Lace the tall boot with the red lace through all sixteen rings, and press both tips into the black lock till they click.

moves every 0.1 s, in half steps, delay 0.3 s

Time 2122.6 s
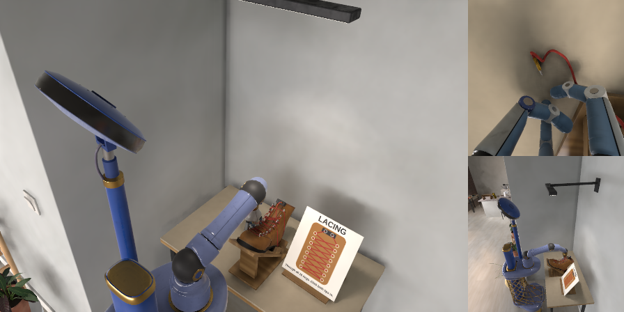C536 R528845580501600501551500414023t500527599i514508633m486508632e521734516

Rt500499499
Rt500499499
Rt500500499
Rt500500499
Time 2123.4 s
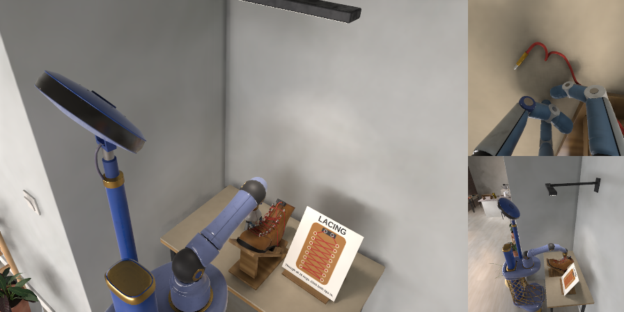C536 R528845580501600501551500414023t500527597i514508633m486508632e521734516

hold
Rt500500498
Rt500499499
Rt500499499
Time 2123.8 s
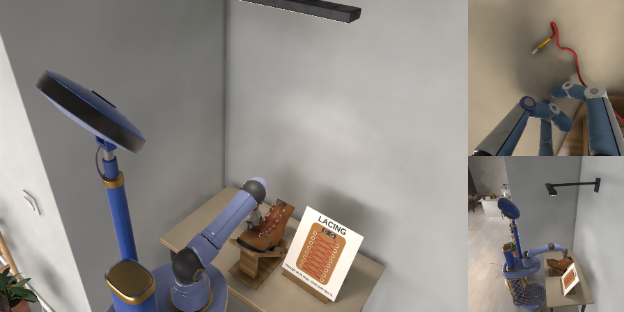C536 R528845580501600501551500414024t500528600i514508633m486508632e521734516

Rt500499499
Rt500500499
Rt500501500
hold
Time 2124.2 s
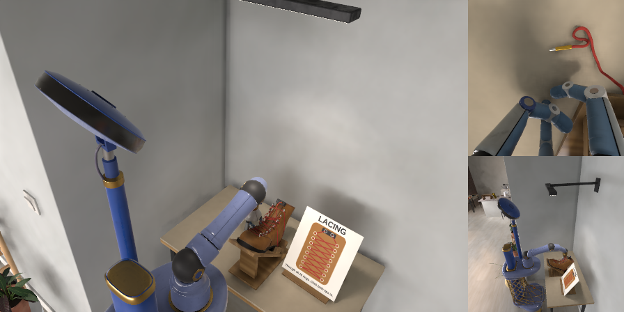C536 R528845580501600501551500414023t500527598i514508633m486508632e521734516

Rt500500502
Rt500500502
hold
Rt500500498
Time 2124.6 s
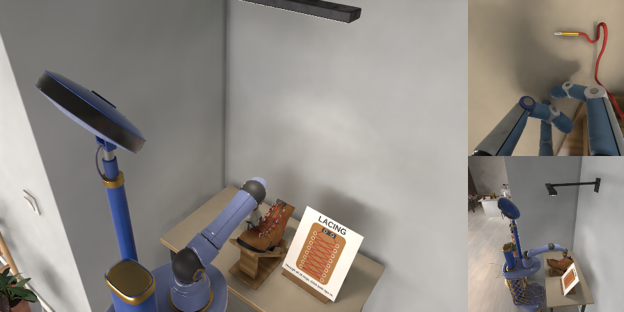C536 R528845580501600501551500414024t500527599i514508633m486508632e521734516

Rt500499498
hold
hold
hold
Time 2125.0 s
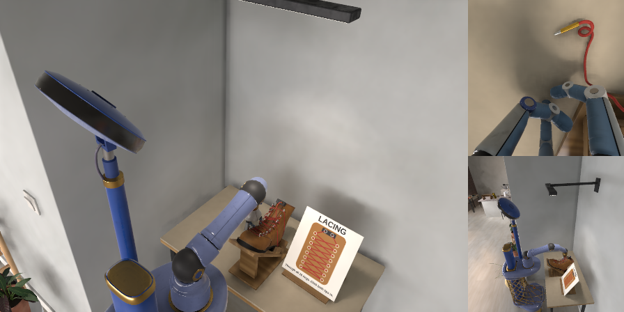C536 R528845580501600501551500414023t500527598i514508633m486508632e521734516

Rt500501500
Rt500501501
hold
Rt500501502
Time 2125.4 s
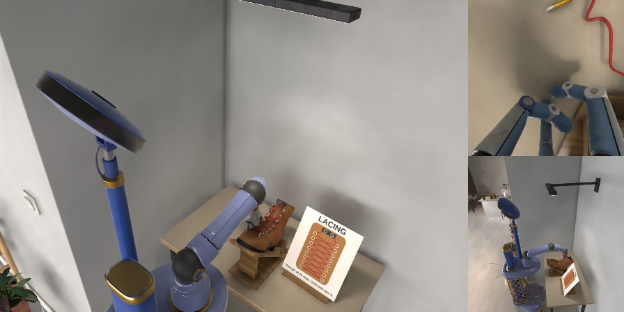C536 R528845580501600501551500414023t500527598i514508633m486508632e521734516

hold
Rt500499498
Rt500499499
Rt500499499
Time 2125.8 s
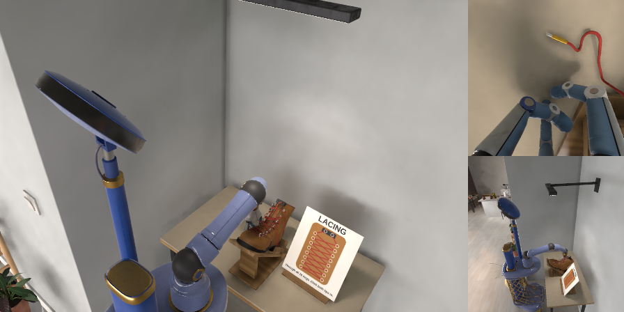C536 R528845580501600501551500414024t500528600i514508633m486508632e521734516

Rt500500499
Rt500500499
Rt500501500
Rt500500501
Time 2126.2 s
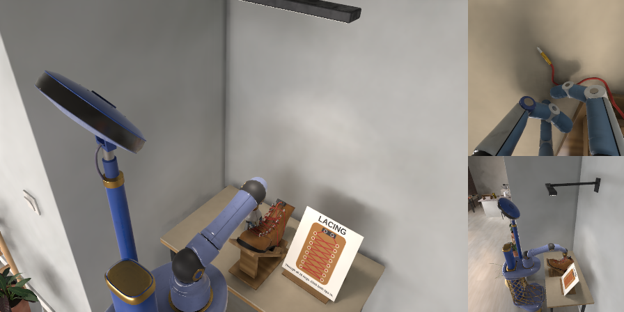C536 R528845580501600501551500414023t500527598i514508633m486508632e521734516

Rt500500502
Rt500500502
hold
Rt500500498
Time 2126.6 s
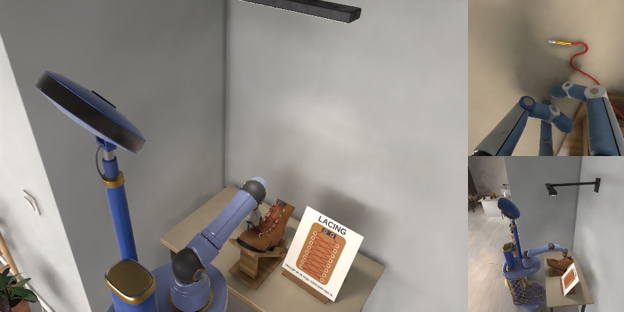C536 R528845580501600501551500414023t500527599i514508633m486508632e521734516

Rt500499498
hold
hold
hold
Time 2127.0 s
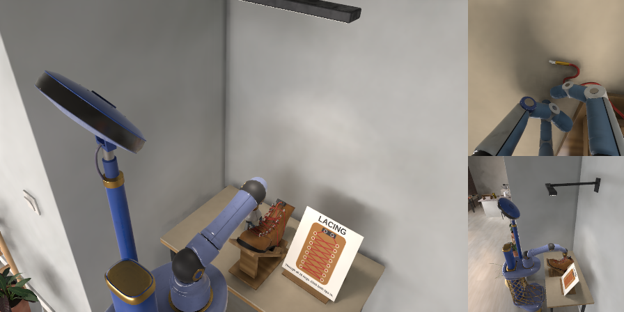C536 R528845580501600501551500414023t500527598i514508633m486508632e521734516

hold
Rt500501501
hold
Rt500501502
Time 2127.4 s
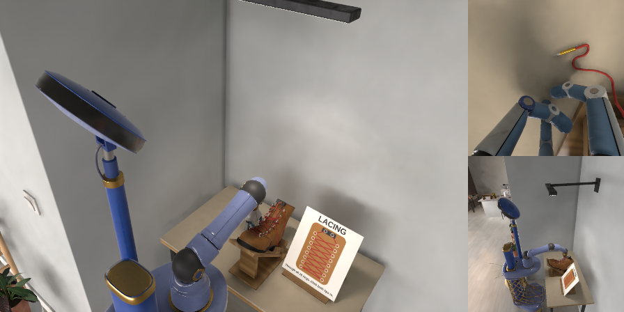C536 R528845580501600501551500414023t500526598i514508633m486508632e521734516

hold
Rt500499498
Rt500499499
Rt500499499
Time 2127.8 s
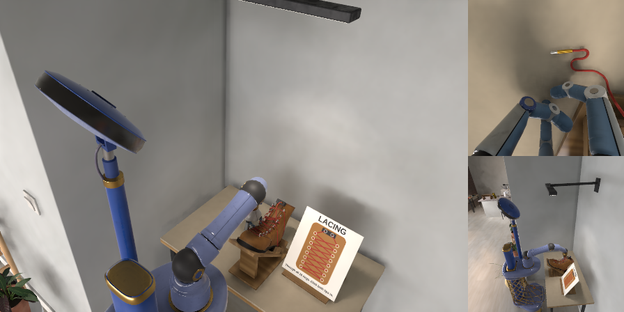C536 R528845580501600501551500414024t500528600i514508633m486508632e521734516

Rt500500499
Rt500500499
hold
Rt500500501
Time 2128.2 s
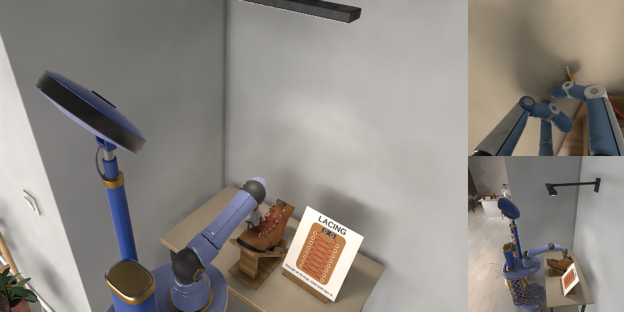C536 R528845580501600501551500414023t500527598i514508633m486508632e521734516

Rt500501502
Rt500501502
hold
Rt500499498
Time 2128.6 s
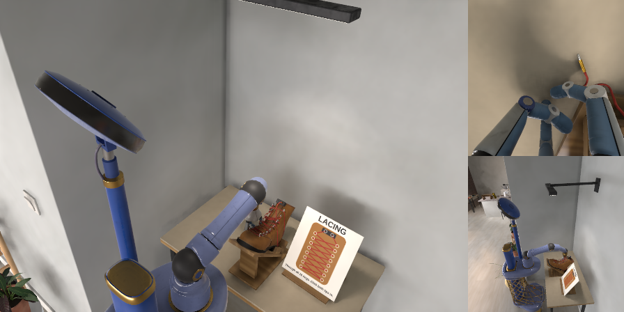C536 R528845580501600501551500414023t500527598i514508633m486508632e521734516

Rt500499499
Rt500499499
Rt500500499
Rt500500499
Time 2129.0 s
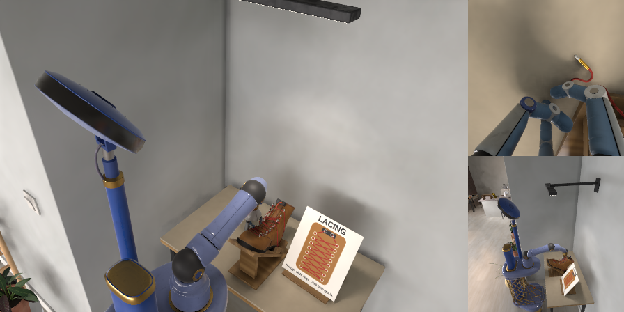C536 R528845580501600501551500414023t500527598i514508633m486508632e521734516

Rt500501500
Rt500500501
Rt500500502
Rt500500502
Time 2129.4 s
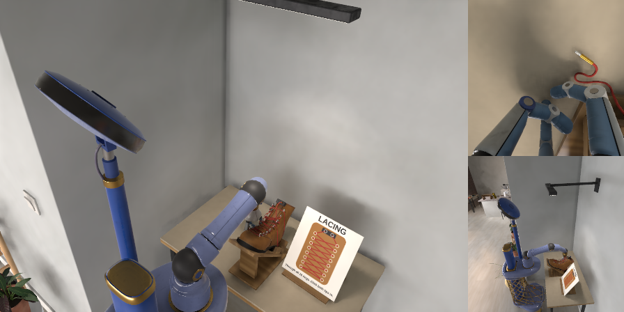C536 R528845580501600501551500414023t500527598i514508633m486508632e521734516

hold
Rt500500498
Rt500499498
hold
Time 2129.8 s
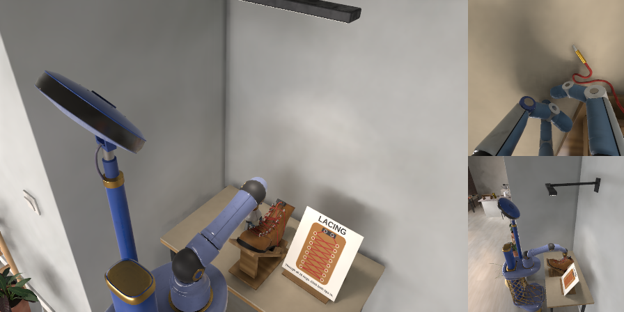C536 R528845580501600501551500414023t500527600i514508633m486508632e521734516

Rt500500499
hold
Rt500501500
Rt500500501
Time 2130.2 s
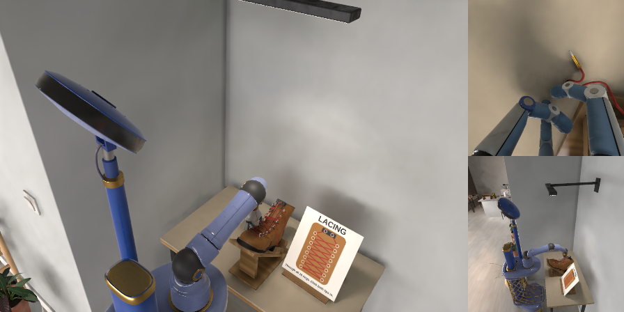C536 R528845580501600501551500414023t500526598i514508633m486508632e521734516

Rt500500502
Rt500501502
Rt500501501
Rt500500498
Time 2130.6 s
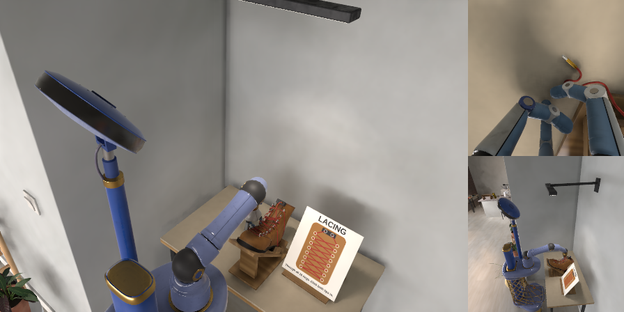C536 R528845580501600501551500414023t500527598i514508633m486508632e521734516

Rt500499499
Rt500499499
hold
hold
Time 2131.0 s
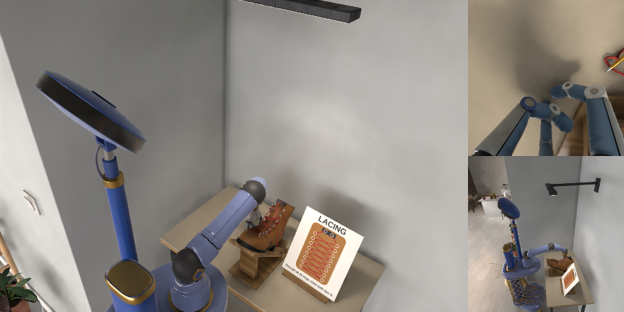C536 R528845580501600501551500414023t500527598i514508633m486508632e521734516

hold
Rt500500501
Rt500501501
Rt500501502
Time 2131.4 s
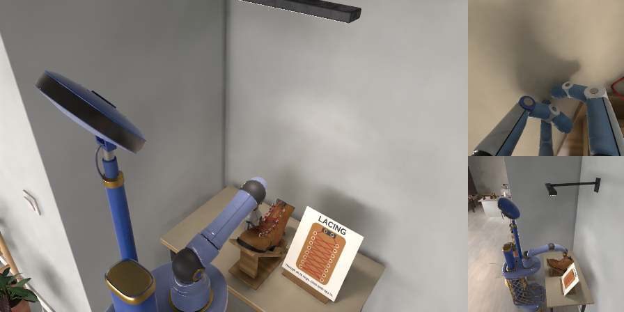C536 R528845580501600501551500414023t500527598i514508633m486508632e521734516

hold
Rt500499498
Rt500499499
Rt500499499
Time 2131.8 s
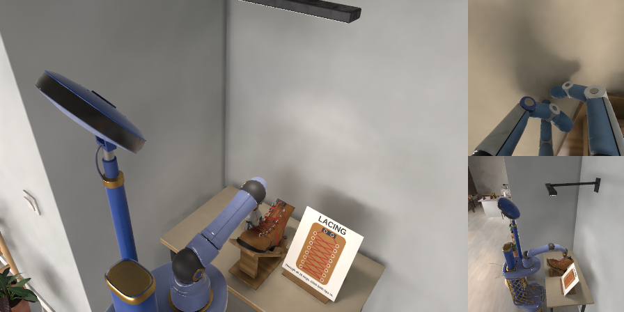C536 R528845580501600501551500414024t500528600i514508633m486508632e521734516

Rt500500499
Rt500500499
Rt500501500
Rt500500501
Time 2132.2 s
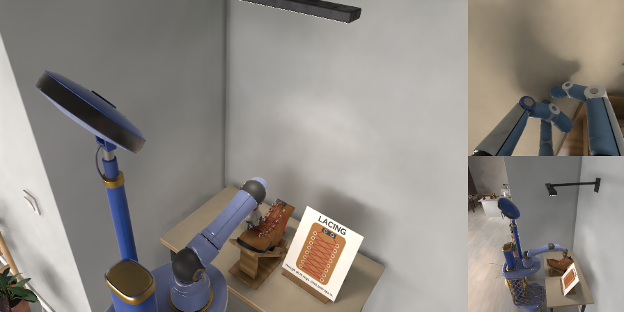C536 R528845580501600501551500414023t500527598i514508633m486508632e521734516

Rt500500502
Rt500500502
hold
Rt500500498
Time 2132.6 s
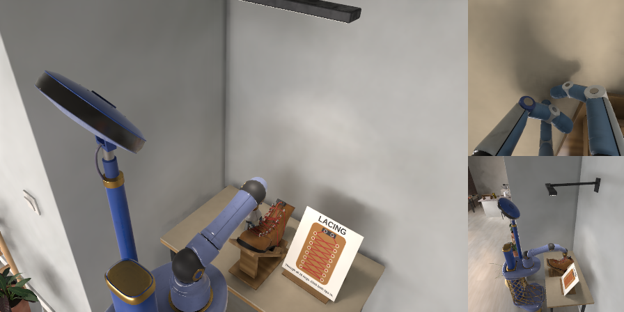C536 R528845580501600501551500414023t500527598i514508633m486508632e521734516

Rt500499498
hold
Rt500500499
hold
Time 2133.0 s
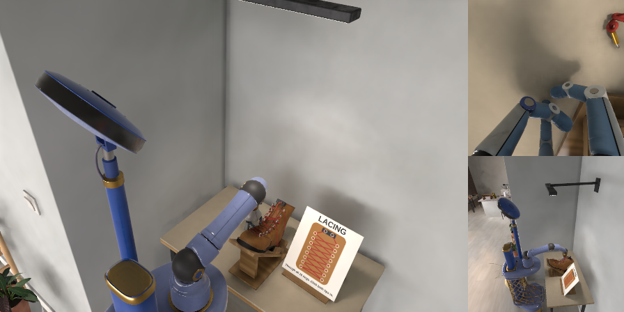C536 R528845580501600501551500414023t500527598i514508633m486508632e521734516

Rt500501500
Rt500500501
Rt500500502
Rt500500502
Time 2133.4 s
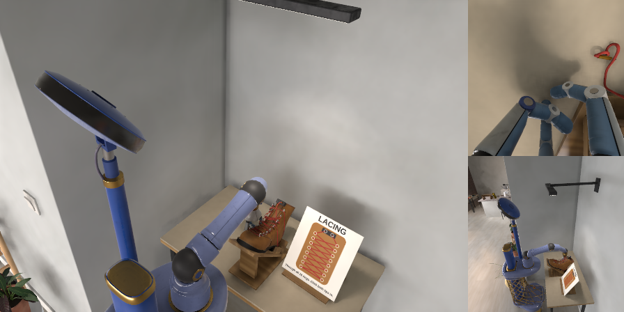C536 R528845580501600501551500414023t500527597i514508633m486508632e521734516

hold
Rt500500498
Rt500499498
hold
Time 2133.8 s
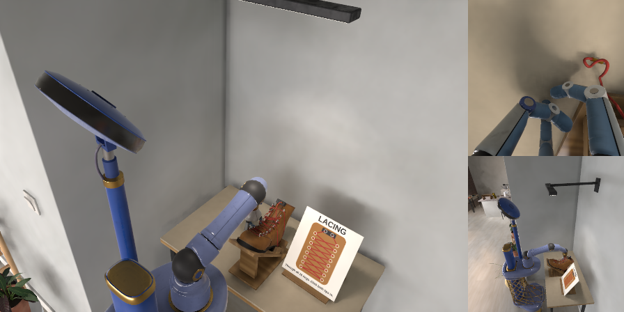C536 R528845580501600501551500414023t500527600i514508633m486508632e521734516

hold
hold
Rt500501500
Rt500501501
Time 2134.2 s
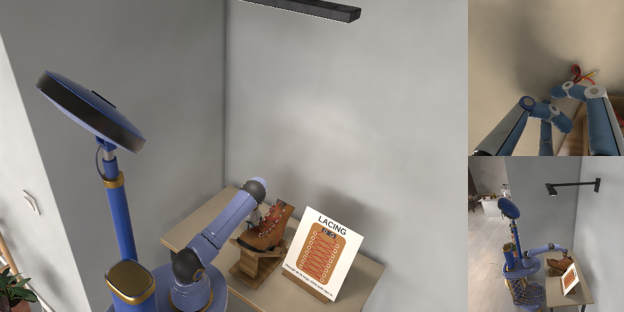C536 R528845580501600501551500414023t500526598i514508633m486508632e521734516

hold
Rt500501502
hold
Rt500499498
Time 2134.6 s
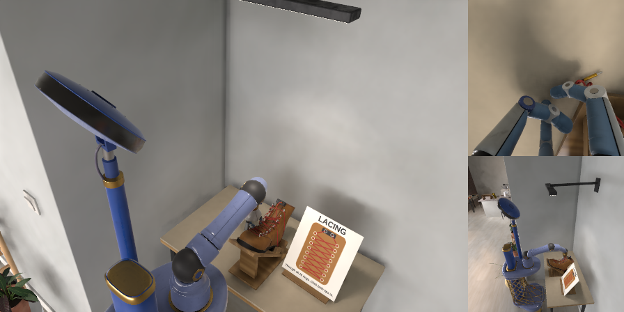C536 R528845580501600501551500414023t500527598i514508633m486508632e521734516

Rt500499499
Rt500499499
Rt500500499
Rt500500499
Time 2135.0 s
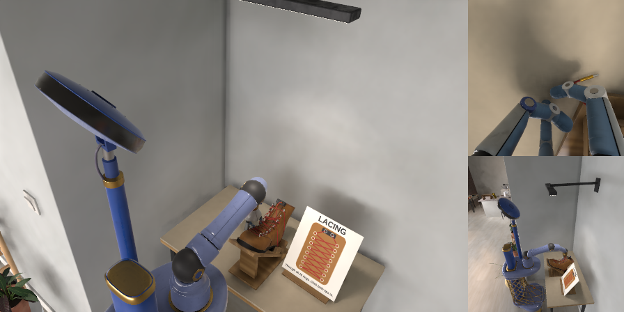C536 R528845580501600501551500414023t500527598i514508633m486508632e521734516

Rt500501500
Rt500500501
Rt500500502
Rt500500502
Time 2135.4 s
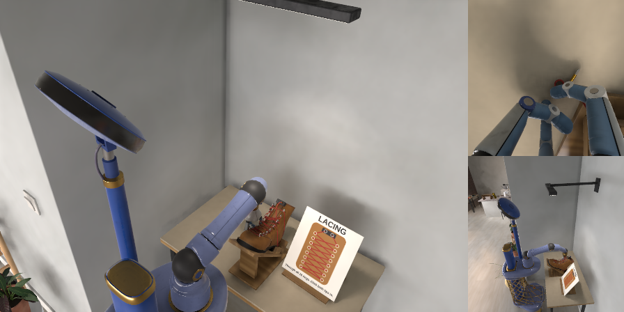C536 R528845580501600501551500414023t500527598i514508633m486508632e521734516

hold
Rt500500498
Rt500499498
hold
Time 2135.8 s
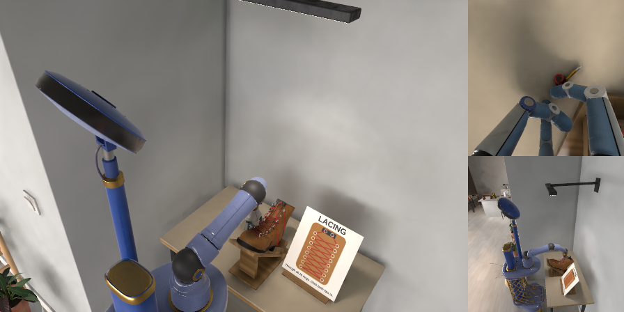C536 R528845580501600501551500414023t500527600i514508633m486508632e521734516

hold
hold
Rt500501500
Rt500501501
